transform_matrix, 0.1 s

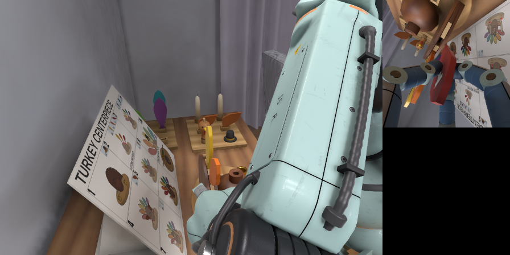R 373 264 171, -2 -82 -58, 100 0 -3, 3, tips 0 -13 146, 6 5 144, -6 5 144. Base. Camera 427 559 481, -7 -88 -47, -99 11 -6
matrix: -0.022 1.000 -0.016 0.373 0.578 0.000 -0.816 0.264 -0.816 -0.027 -0.578 0.171; gripper: 0.003; thumb: 0.000 -0.013 0.146; index: 0.006 0.005 0.144; middle: -0.006 0.005 0.144
base: 0.000 0.000 0.000

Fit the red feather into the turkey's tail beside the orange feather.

matrix: -0.010 1.000 -0.022 0.363 0.574 -0.012 -0.819 0.264 -0.819 -0.020 -0.573 0.166; gripper: 0.000; thumb: 0.000 -0.002 0.140; index: -0.004 -0.003 0.137; middle: 0.004 -0.002 0.137
